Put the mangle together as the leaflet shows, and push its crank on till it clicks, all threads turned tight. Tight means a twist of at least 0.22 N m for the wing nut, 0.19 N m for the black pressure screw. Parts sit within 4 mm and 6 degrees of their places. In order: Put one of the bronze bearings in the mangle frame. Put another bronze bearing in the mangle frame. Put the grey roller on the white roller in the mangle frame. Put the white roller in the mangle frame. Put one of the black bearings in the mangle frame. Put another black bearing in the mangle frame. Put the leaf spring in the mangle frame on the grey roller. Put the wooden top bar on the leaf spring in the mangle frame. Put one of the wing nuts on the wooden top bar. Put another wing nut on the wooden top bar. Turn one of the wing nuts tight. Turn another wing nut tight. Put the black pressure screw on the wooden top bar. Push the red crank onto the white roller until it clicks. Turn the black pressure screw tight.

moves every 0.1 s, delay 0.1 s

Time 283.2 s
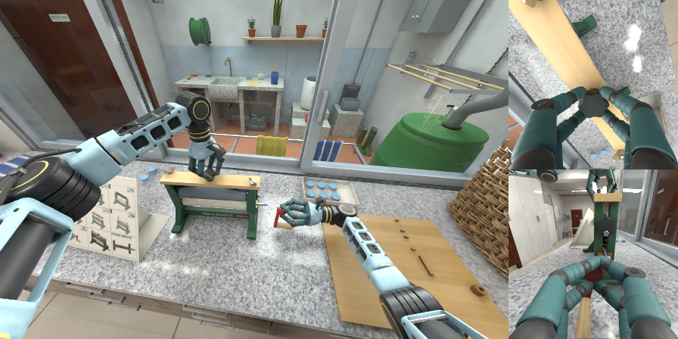C540 R527634346400499509509499600000t520503627i519510633m481505629r481494629e579614267 L461596359501600500425500434017t520516630i519483631m481484630r481519630e416554298

L497499499501577499500
L498499500501577499500i501544466m501543467e502498500
L498499500501577500500
L498499500501576500500t498470483i501544466m501544467r501454467
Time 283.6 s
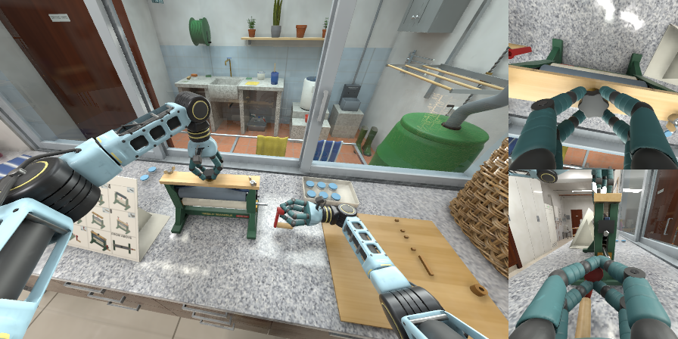C540 R527633346400499509509499600000t520503627i519510633m481505629r481494629e579614267 L461596359501600500401501514017t520516630i519483631m481483630r481519630e415554298

L498499500501576500500
L498499500500577500500
L498499500501577500500e502497501
L499499500501577500500
